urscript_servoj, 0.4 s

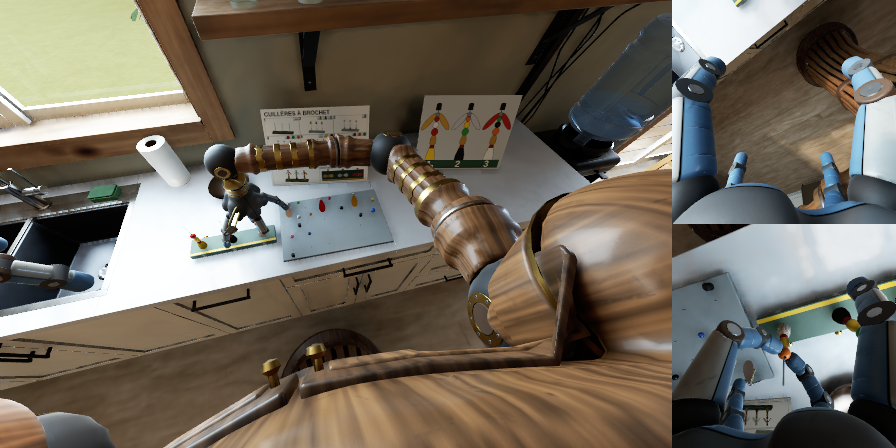R joints 13 72 -89 98 72 -94 60, 587 112 88, 0 -1 -100, 91 41 0, 13, tips 0 -16 162, 115 0 177, 0 16 162, -116 0 177. L joints 100 102 -38 144 -39 107 -24, 265 360 484, 0 0 -100, 15 -99 0, 195, tips 0 110 179, 110 0 179, 0 -110 179, -110 0 179. Torso joints 428. Base. Camera 102 -18 749, 52 -17 -84, -30 -95 0
servoj([0.2270, 1.2586, -1.5498, 1.7152, 1.2609, -1.6382, 1.0542]) # right
rq_move(238) # right
set_thumb([0.000, -0.016, 0.162]) # right
set_index([0.115, 0.000, 0.177]) # right
set_middle([0.000, 0.016, 0.162]) # right
set_ring([-0.116, 0.000, 0.177]) # right
servoj([1.7379, 1.7741, -0.6659, 2.5114, -0.6875, 1.8654, -0.4123]) # left
rq_move(0) # left
set_thumb([0.000, 0.110, 0.179]) # left
set_index([0.110, 0.000, 0.179]) # left
set_middle([0.000, -0.110, 0.179]) # left
set_ring([-0.110, 0.000, 0.179]) # left
set_torso([0.428])
set_base([0.000, 0.000, 0.0000])

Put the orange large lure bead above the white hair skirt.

servoj([0.2281, 1.2541, -1.5531, 1.7168, 1.2542, -1.6339, 1.0555]) # right
rq_move(255) # right
set_thumb([0.000, -0.014, 0.161]) # right
set_middle([0.000, 0.013, 0.160]) # right
set_base([0.000, 0.000, 0.0001])
